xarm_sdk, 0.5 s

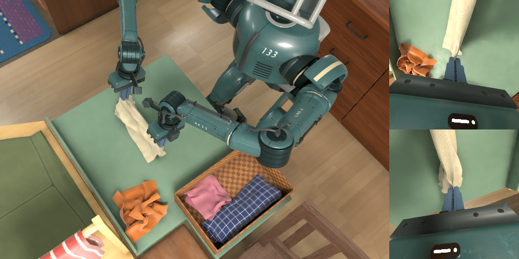R 499 -188 90, 24 0 -97, 97 -1 24, 2. L 496 27 89, 23 0 -97, -97 0 -23, 2. Base. Camera 734 437 1212, -28 -31 -91, -79 61 4
right.set_servo_cartesian([498.8, -187.5, 89.7, 166.1, -0.2, 89.5])
right.set_gripper_position(16)
left.set_servo_cartesian([496.1, 26.7, 88.8, -166.5, -0.2, -89.8])
left.set_gripper_position(16)
base.move(0.0, 0.0, 0.0)

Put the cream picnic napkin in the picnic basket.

right.set_servo_cartesian([461.9, -187.0, 66.6, 158.3, -0.2, 89.6])
right.set_gripper_position(0)
left.set_servo_cartesian([459.1, 27.1, 65.7, -158.7, -0.3, -90.0])
left.set_gripper_position(0)
